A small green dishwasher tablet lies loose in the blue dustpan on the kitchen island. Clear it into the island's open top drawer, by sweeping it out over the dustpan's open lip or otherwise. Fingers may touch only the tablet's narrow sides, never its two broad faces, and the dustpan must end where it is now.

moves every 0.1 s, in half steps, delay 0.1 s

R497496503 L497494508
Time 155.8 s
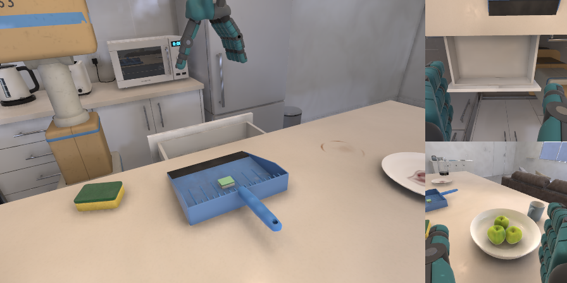C527 R353540299593521469470495405156t500404681i543593684m514593684r486593684l457593684e267520398 L496526443499600499408499460156t500597680i543407683m514407683r486407683l457407683e490431522

Lt500502499i500498499m500498499r500498499l500498499
Lt500510494i500490495m500490495r500490495l500490495
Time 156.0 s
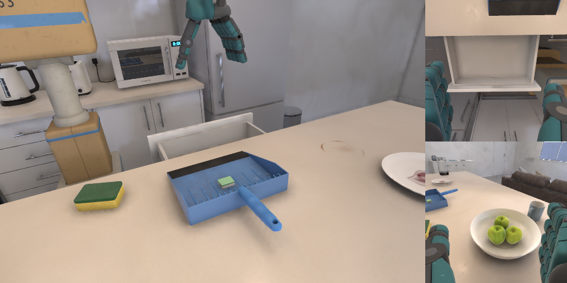C527 R353540299593521469470495405156t500404681i543593684m514593684r486593684l457593684e267520398 L496526443499600499408499460156t500597680i543407683m514407683r486407683l457407683e490432522

R497498500 Lt500517488i500483490m500483490r500483490l500483490
Lt500518488i500479487m500479487r500479487l500479487
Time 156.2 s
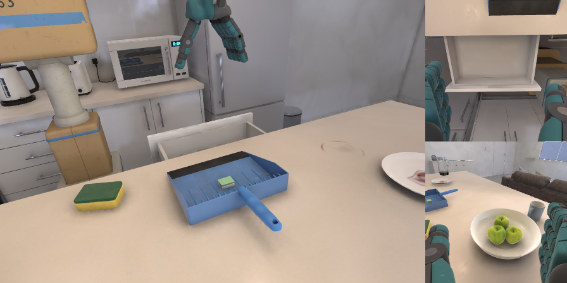C527 R353540299593521469470495405156t500404681i543593684m514593684r486593684l457593684e266520398 L496526443499600500408499460156t500601678i543401681m514401681r486401681l457401681e490432522

Lt500519485i500481487m500481487r500481487l500481487
Lt500515488
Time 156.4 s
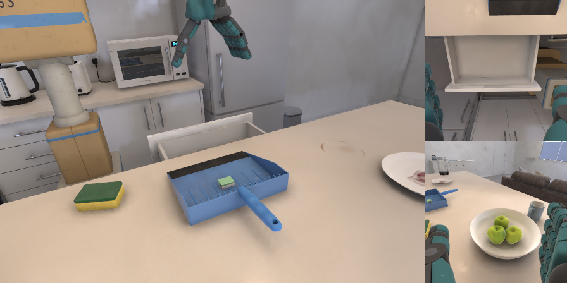C527 R353540299593521469470495405156t500404681i543593684m514593684r486593684l457593684e267520398 L496526443499600500408499460156t500611671i543388673m514388673r486388673l457388673e490432522

hold
hold
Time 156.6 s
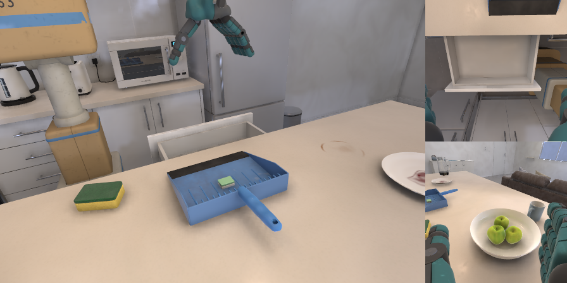C527 R353540299593521470470495405156t500404681i543593684m514593684r486593684l457593684e267520398 L496526443499600500408499460156t500620664i543380667m514380667r486380667l457380667e490432522

L497494506499498499500
L496500493494492497500
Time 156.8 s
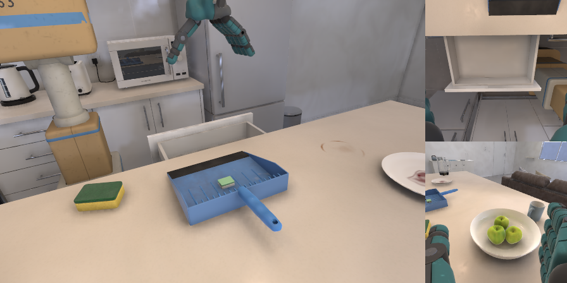C527 R353540299593521469470495405156t500404681i543593684m514593684r486593684l457593684e267520398 L496526443499600500408499460156t500623662i543379666m514379666r486379666l457379666e490432522

L495506477490484495500
L497514459486474497500
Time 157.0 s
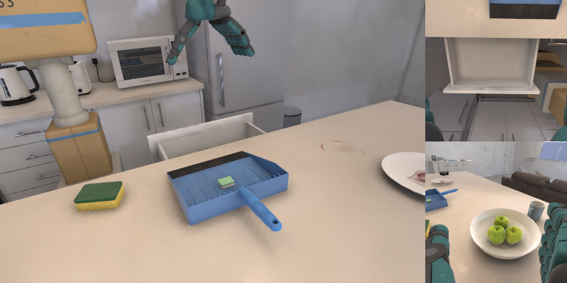C527 R352540299593521470470495405156t500404681i543593684m514593684r486593684l457593684e267520398 L496527441500600497410499456156t500623661i543379666m514379666r486379666l457379666e491435523

L498518448483468496500
L499522443482466495500
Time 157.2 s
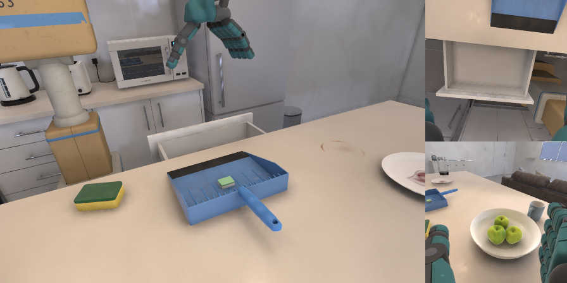C527 R353540299593521469470495405156t500404681i543593684m514593684r486593684l457593684e267520398 L496529435502600492415497447156t500623661i543379666m514379666r486379666l457379666e492449524

L498520442482466495500
L498520442480466496500
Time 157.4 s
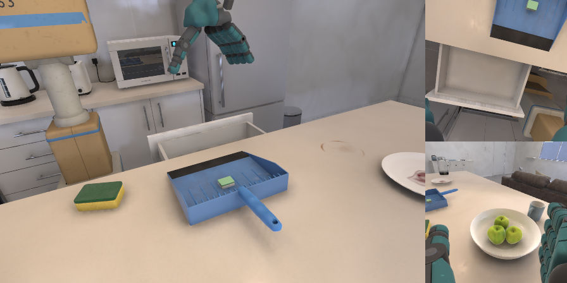C527 R353540299593521469470495405156t500404681i543593684m514593684r486593684l457593684e267520398 L496532429505599486423495437156t500623661i543379666m514379666r486379666l457379666e491463522

L498520442479468498500
L499520443479468498500
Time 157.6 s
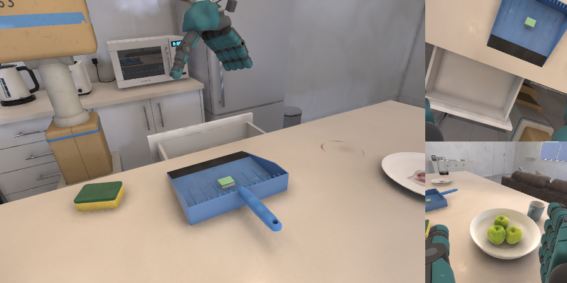C527 R353540299593521469470495405156t500404681i543593684m514593684r486593684l457593684e267520398 L496534422508598480432491428156t500623661i543379666m514379666r486379666l457379666e490475519

L502518443479468501500
L502518446477468502500
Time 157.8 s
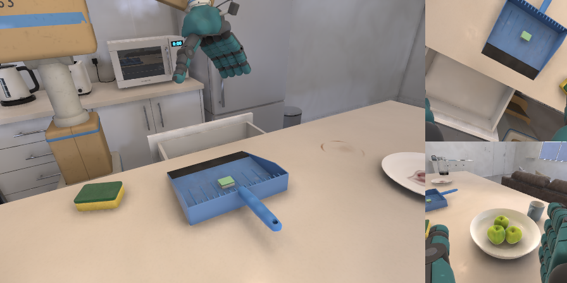C527 R352540299593521469470495405156t500404681i543593684m514593684r486593684l457593684e267520398 L497537415510596474441485421156t500623661i543379666m514379666r486379666l457379666e487484516

L502516446477468502500
L502516446477468502500
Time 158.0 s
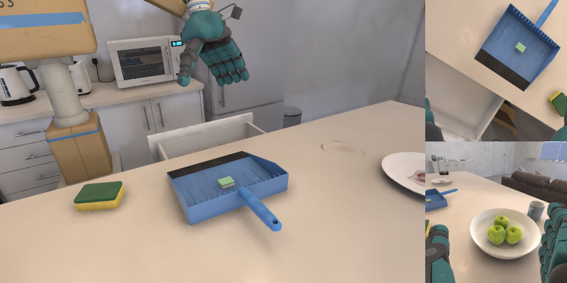C527 R353540299593521469470495405156t500404681i543593684m514593684r486593684l457593684e267520398 L497539409513594468451478416156t500623661i543379666m514379666r486379666l457379666e484492513

L502518449477468502500
L502518449476470503500
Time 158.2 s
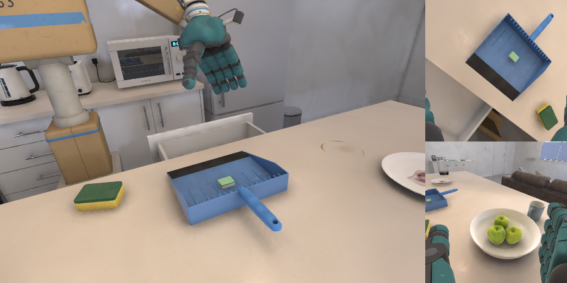C527 R353540299593521469470495405156t500404681i543593684m514593684r486593684l457593684e267520398 L498541403515591462462470412156t500623661i543379666m514379666r486379666l457379666e481499509

L502516449476470506500
L503516451476470506500
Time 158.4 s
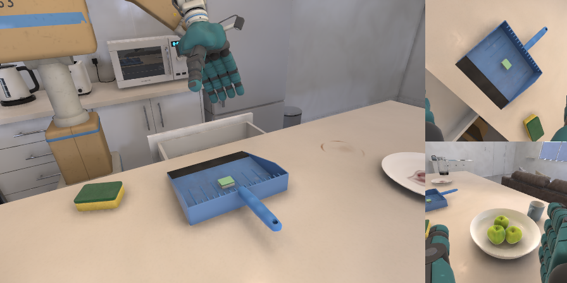C527 R352540299593521469470495405156t500404681i543593684m514593684r486593684l457593684e267520398 L498543397518588456473462412156t500623661i543379666m514379666r486379666l457379666e477505506

L505516452474472507500
L503518453474472507500
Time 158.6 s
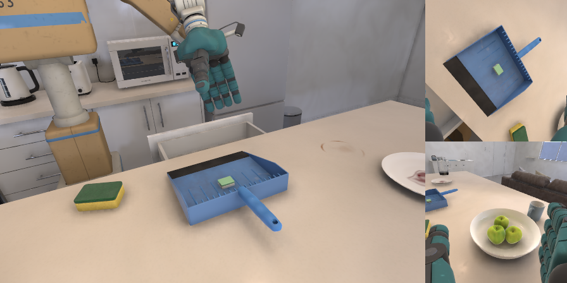C527 R352540299593521469470495405156t500404681i543593684m514593684r486593684l457593684e267520398 L499545391521585451485453413156t500623661i543379666m514379666r486379666l457379666e473510503

L503518456476472509500
L503518456474474510500
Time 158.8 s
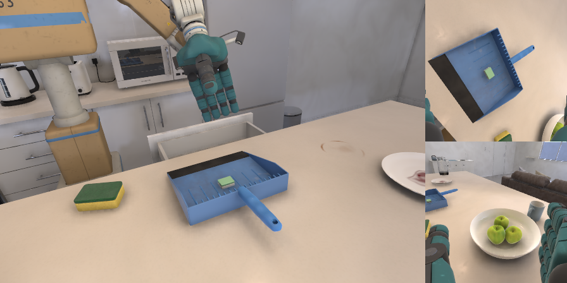C527 R352540299593521469470495405156t500404681i543593684m514593684r486593684l457593684e267520398 L499547387522582447493447415156t500623661i543379666m514379666r486379666l457379666e469514501

L505518455473474512500
L506518456473474512500
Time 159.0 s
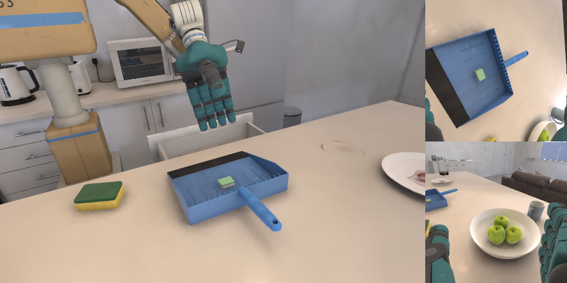C527 R352540299593521469470495405156t500404681i543593684m514593684r486593684l457593684e266520398 L500549381524578442504440420156t500623661i543379666m514379666r486379666l457379666e465518499

L505518458473476512500
L503516468478480509500
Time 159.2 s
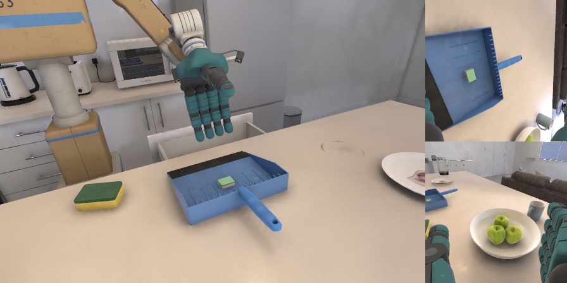C527 R352540299593521469470495405156t500404681i543593684m514593684r486593684l457593684e266520398 L501552375527572436517431430156t500623661i543379666m514379666r486379666l457379666e461521496

L501512477483486508500
L500504492490492504500
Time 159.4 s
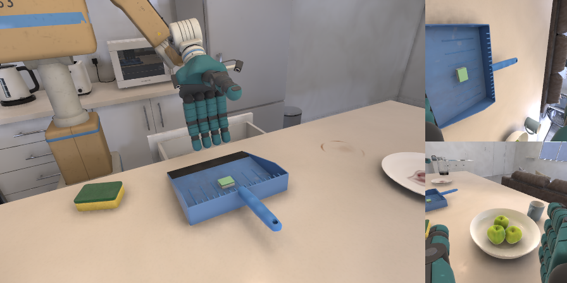C527 R352540299593521469470495405156t500404681i543593684m514593684r486593684l457593684e266520398 L501554371529568433525427436156t500623661i543379666m514379666r486379666l457379666e458524494

hold
hold
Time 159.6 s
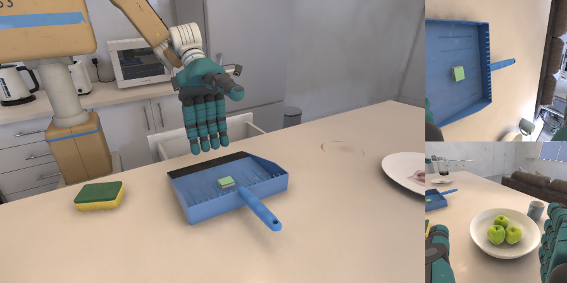C527 R352540299593521469470495405156t500404681i543593684m514593684r486593684l457593684e266520398 L501554370530567432527425439156t500623661i543379666m514379666r486379666l457379666e456525494

L500496503
hold
hold
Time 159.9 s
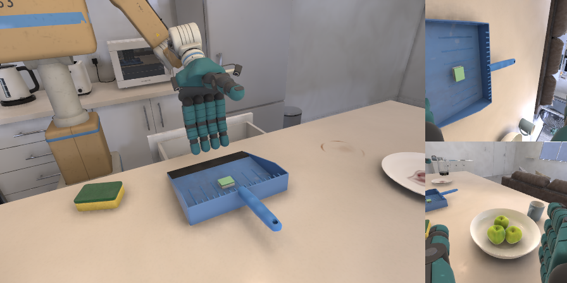C527 R352540299593521469470495405156t500404681i543593684m514593684r486593684l457593684e266520398 L501554370530567432527425439156t500623661i543379666m514379666r486379666l457379666e456525494

L500496503
L500494503
hold
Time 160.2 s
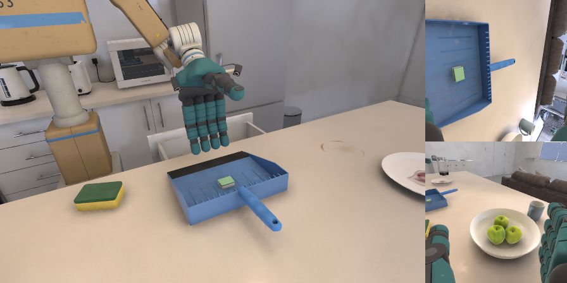C527 R352540299593521470470495405156t500404681i543593684m514593684r486593684l457593684e266520398 L501554370530567432527425439156t500623661i543379666m514379666r486379666l457379666e456525494

hold
hold
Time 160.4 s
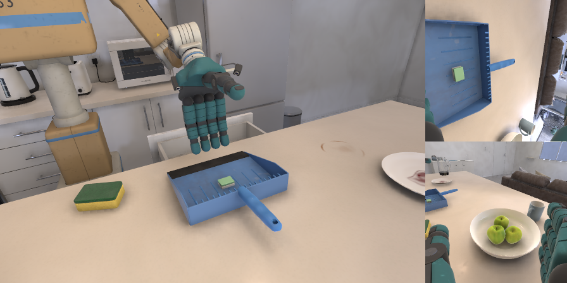C527 R352540299593521470470495405156t500404681i543593684m514593684r486593684l457593684e266520398 L501554370530567432527425439156t500623661i543379666m514379666r486379666l457379666e456525494

L508496482
L516498458
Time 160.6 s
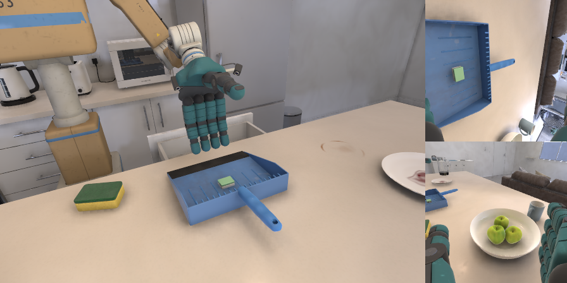C527 R352540299593521470470495405156t500404681i543593684m514593684r486593684l457593684e266520398 L501554370530567432527425439156t500623661i543379666m514379666r486379666l457379666e456525494

L525502436
L530504423503500500500
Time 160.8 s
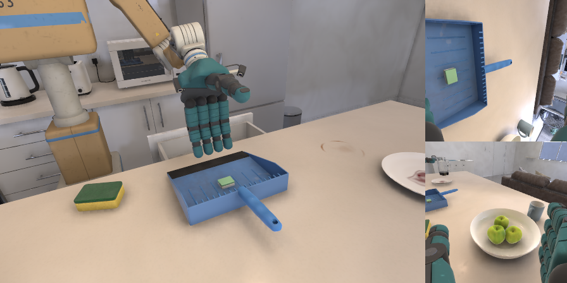C527 R352540299593521469470495405156t500404681i543593684m514593684r486593684l457593684e267520398 L503554364530567432527425439156t500623661i543379666m514379666r486379666l457379666e457525489

L532506419504500502500
R498496504 L533508421504498502500
